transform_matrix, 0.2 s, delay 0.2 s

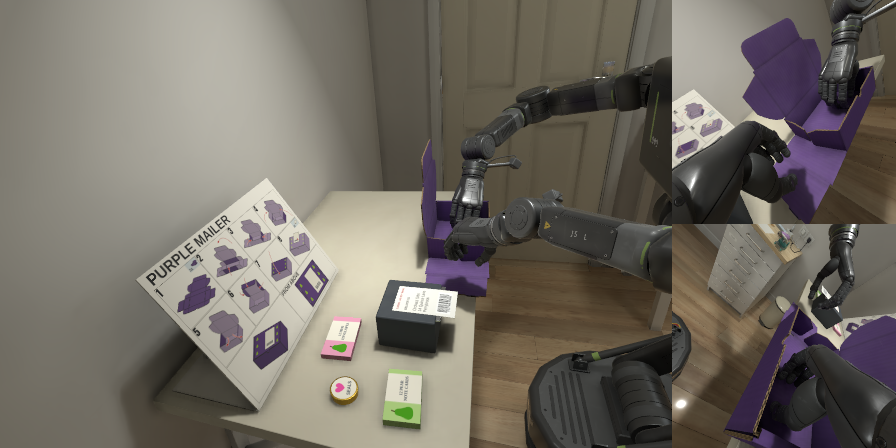R 454 -48 837, 13 1 -99, 2 100 1, 33, tips 14 22 124, 21 70 124, 4 72 125, -12 73 121, -27 74 109. L 439 193 898, 14 -26 -96, -82 52 -26, 25, tips 15 -27 124, 21 -67 125, 4 -67 125, -12 -68 122, -28 -70 109. Base. Camera 409 942 1382, 37 -81 -45, -93 -34 -14
right matrix: -0.991 0.017 0.134 0.454 0.018 1.000 0.009 -0.048 -0.133 0.012 -0.991 0.837; gripper: 0.033; thumb: 0.014 0.022 0.124; index: 0.021 0.070 0.124; middle: 0.004 0.072 0.125; ring: -0.012 0.073 0.121; little: -0.027 0.074 0.109
left matrix: -0.561 -0.816 0.137 0.439 -0.816 0.518 -0.258 0.193 0.139 -0.256 -0.957 0.898; gripper: 0.025; thumb: 0.015 -0.027 0.124; index: 0.021 -0.067 0.125; middle: 0.004 -0.067 0.125; ring: -0.012 -0.068 0.122; little: -0.028 -0.070 0.109
base: 0.000 0.000 0.000

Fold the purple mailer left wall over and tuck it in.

right matrix: -0.992 0.016 0.127 0.452 0.016 1.000 -0.004 -0.051 -0.127 -0.002 -0.992 0.823; gripper: 0.032; thumb: 0.015 0.024 0.124; index: 0.021 0.070 0.125
left matrix: -0.774 -0.614 0.152 0.428 -0.628 0.719 -0.298 0.215 0.073 -0.326 -0.942 0.891; thumb: 0.015 -0.026 0.124; ring: -0.012 -0.067 0.122
